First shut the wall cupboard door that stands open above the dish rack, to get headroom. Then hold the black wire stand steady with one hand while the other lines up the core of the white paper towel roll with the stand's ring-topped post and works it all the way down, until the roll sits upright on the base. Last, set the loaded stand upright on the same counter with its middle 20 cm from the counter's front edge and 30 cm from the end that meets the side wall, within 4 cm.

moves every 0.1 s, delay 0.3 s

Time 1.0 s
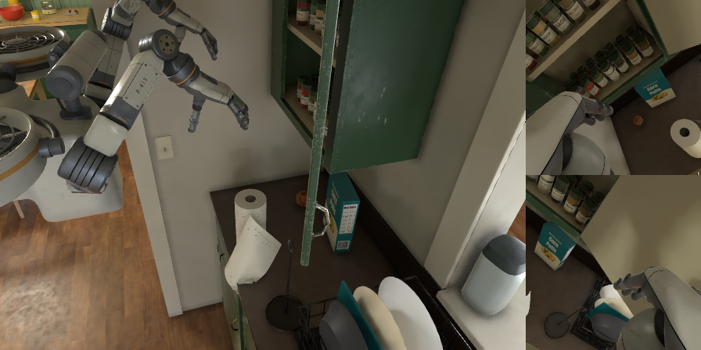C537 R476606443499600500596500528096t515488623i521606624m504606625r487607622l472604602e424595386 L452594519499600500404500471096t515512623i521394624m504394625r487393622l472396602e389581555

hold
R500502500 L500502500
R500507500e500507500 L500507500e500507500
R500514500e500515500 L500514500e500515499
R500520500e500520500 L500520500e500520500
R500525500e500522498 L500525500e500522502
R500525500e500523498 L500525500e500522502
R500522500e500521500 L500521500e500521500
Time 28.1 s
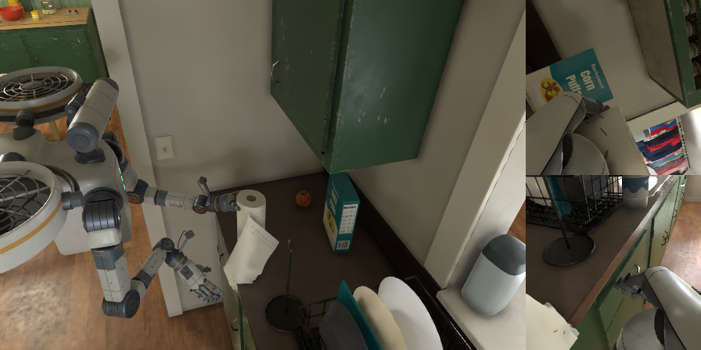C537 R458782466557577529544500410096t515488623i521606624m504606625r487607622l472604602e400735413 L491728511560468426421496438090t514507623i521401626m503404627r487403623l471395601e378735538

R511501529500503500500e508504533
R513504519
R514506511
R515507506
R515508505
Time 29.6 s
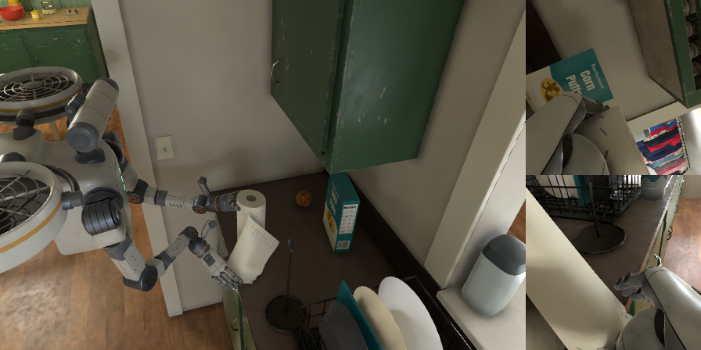C537 R474789483559577526540500408096t515488623i521606624m504606625r487607622l472604602e407737436 L491728511560468426421496438091t515507623i520399626m503404627r487403623l471395601e378735538

R499500500
hold
hold
Rt500501500i500498501m500499500r500499500l500499500
R500500499t500505501i500491501m500495500r500495500l500497502
R500500497t500504501i500492501m500495500
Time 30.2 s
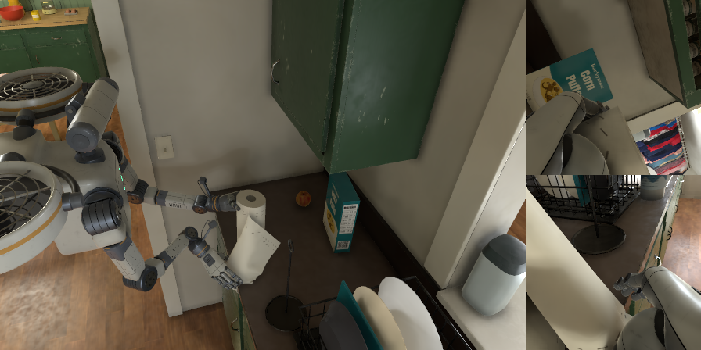C537 R474789483559577526540500408096t515488623i521606624m504606625r487607622l472604602e407737436 L491728511560468426421496438091t515507623i520399626m503405627r487403623l471395601e378735538

R501501496t500508501i500494500m500495500r500496500
R501501497t500507500i500495500m500495500r500496500l500498501
R501500497i500494500m500495500r500496500l500497502
R501500497t500505500i500494500m500495500r500496500
R501500497t500506500i500495500m500495500r500496500l500497501
R500500497t500507500i500494500m500495500r500496500l501495502
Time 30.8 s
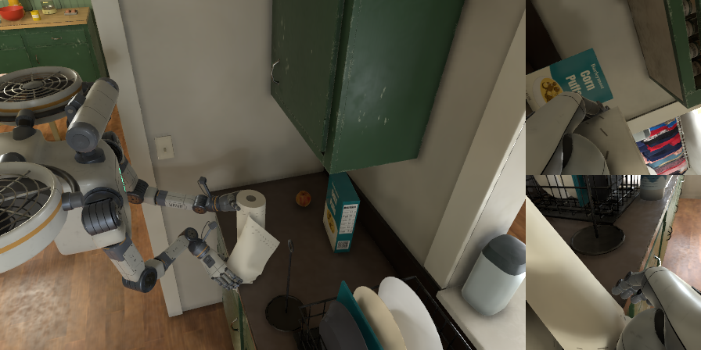C537 R475789482559577526540500408086t515497624i521596625m504600625r487600622l472601604e407737435 L491728511560468426421496438091t515507623i520399626m503405627r487403623l471395601e378735538

R500500497t500506500i500494500m500495500r500496500l500495502
R501501497t500506500i500495500m500495500r500495500l500494502
R501500497t500505500i500495500m500495500r500495500l500494501
R501500497t500505500i501495500m500495500r500495500l500497500
R501500497t500505500i501495500m500495500r500495500l499500499 Lt500479502m501513500r501502500
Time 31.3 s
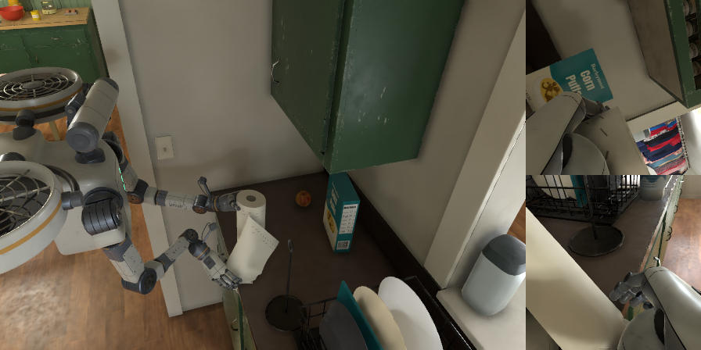C537 R475789480559577526540500408067t515506624i520586625m504591625r488593622l473591609e407737433 L491728511560468426421496438091t515507623i520399626m503405627r487403623l471395601e378735538

R501500498t500504500i500495500m500495500r500495500l499503498
R500500498t500504500i500495500m500495500r500495500l499503498
R500500497t500504500i500495500m500495500r500495500l499503498
R501500497t500504500i500495500m500495500r500495500l499508498
R501500497t500504500i500495500m500495500r500495500
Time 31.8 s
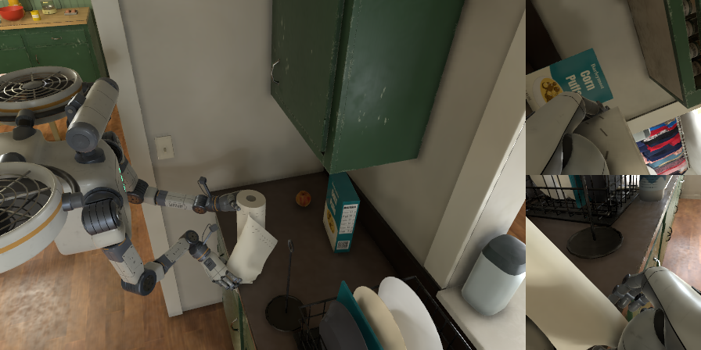C537 R476789478559577526540500408053t515513624i521578625m504583625r488585622l473583611e407737432 L491728511560468426421496438091t514507623i520399626m503405627r487404623l471395601e378735538

R501500497t500504500i500495500m500495500r500495500
R501501497i500496500m500495500r500495500
Rt500503500i500496500m500495500r500495500
R500500499t500503500i500496500m500495500r500495500
Rt499503500i500496500m500495500r500495500
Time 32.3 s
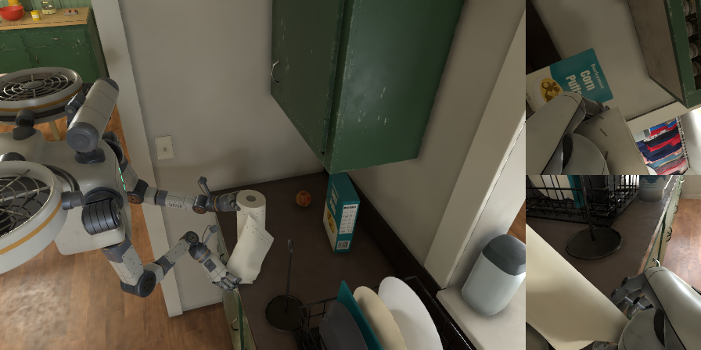C537 R476789477559577526540500408040t515518624i521571625m504576625r488578622l472590609e407737431 L491728511560468426421496438091t514507623i520399626m503405627r488404623l471395601e378735538

Rt499503500i500496500m499495500r500495500
Rt500503500i500495500m499495500r500495500
Rt500504500i500495500m500495500r500495500
Rt500499500i500495500m500495500r500495500
Ri500495500m500495500r500495500 Lt502479502r499502500
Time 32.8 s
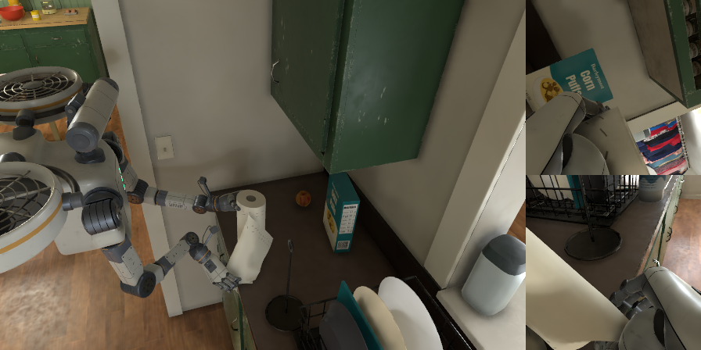C537 R476789476559577526540500408028t515523624i521564625m504567625r488570622l472590609e407737431 L491728511560468426421496438090t514507623i520399626m503405627r488404623l471395601e378735538

Ri500495500m500495500r500495500
Ri500495500m500495500r500495500
Ri500494500m500495500r500495500
Ri500494500m500495500r500494500
Ri500493499m500495500r500494500
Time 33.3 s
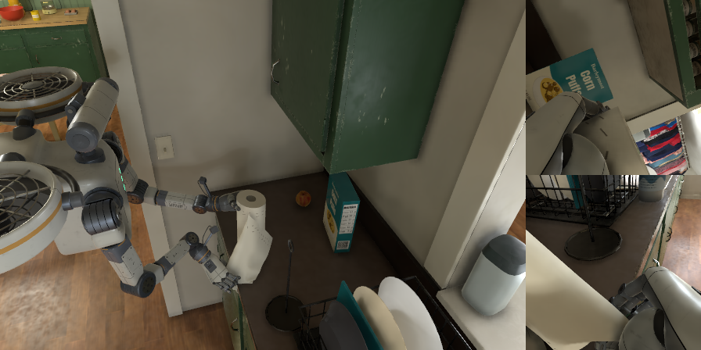C537 R476789476559577526540500408021t515523624i521557626m504560625r488562622l472590609e407737431 L491728511560468426421496438090t514507623i520399626m503405627r487404623l471395601e378735538

Ri500493498m500495500r500494500
Rm500494500r500494500
Rm500494500r500494500
Rt501506500m500498499r500494500
Rt502519496i499492497m501496497l500499500
